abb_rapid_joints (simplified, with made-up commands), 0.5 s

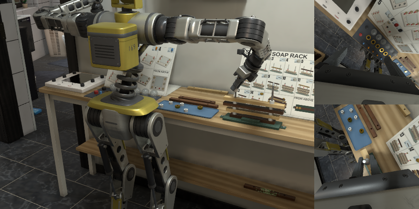R joints 68 105 -94 113 -57 55 -85, 288 -381 155, 15 54 -83, 96 -26 0, 19. L joints 109 88 -90 120 -80 106 -117, 320 380 315, 0 0 -100, 48 -88 0, 110. Torso joints 460. Base. Camera -1189 -851 670, 80 47 -36, 50 -87 -4
T_ROB_R: MoveAbsJ [67.6,104.6,-93.7,112.9,-56.7,55.5,-85.2], v10, fine, tool0;
T_ROB_R: g_MoveTo 19.1;
T_ROB_L: MoveAbsJ [108.7,87.6,-90.3,120.3,-79.7,105.6,-117.3], v10, fine, tool0;
T_ROB_L: g_MoveTo 110.0;
Set_torso [459.5];
Set_base [0.0,0.0,0.0];

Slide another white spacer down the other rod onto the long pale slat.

T_ROB_R: MoveAbsJ [65.5,101.8,-97.2,110.7,-56.3,50.5,-88.3], v60, fine, tool0;
T_ROB_R: g_MoveTo 15.1;
Set_base [-0.1,0.0,0.0];
